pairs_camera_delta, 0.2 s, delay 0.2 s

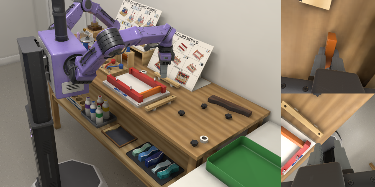R 111 -96 1531, -4 86 51, 6 51 -86, 26. L -177 -311 2323, 6 80 59, 72 -45 53, 15. Base. Camera 958, 4 -86 -51

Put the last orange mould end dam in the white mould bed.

R: position x=+0 y=+0 z=+0 | L: position x=+1 y=-20 z=-12 grip=-15 | base forward=+0 left=+0 turn_left=+0.0
